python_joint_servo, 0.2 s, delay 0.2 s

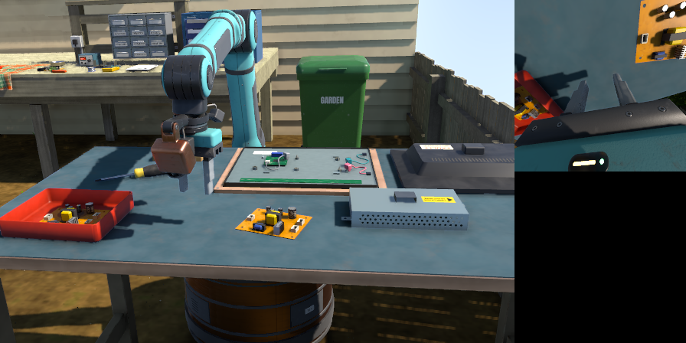R joints 1 13 87 0 80 11, 790 -11 934, 0 0 -100, 21 98 0, 46. Base. Camera 1706 240 1296, -93 -12 -33, -12 99 -4
arm.servo_j([0.014, 0.226, 1.514, -0.005, 1.397, 0.197])
arm.gripper.move(0.046)
base.move(0.000, 0.000, 0.000)

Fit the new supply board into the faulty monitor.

arm.servo_j([-0.166, 0.238, 1.507, -0.001, 1.392, 0.448])
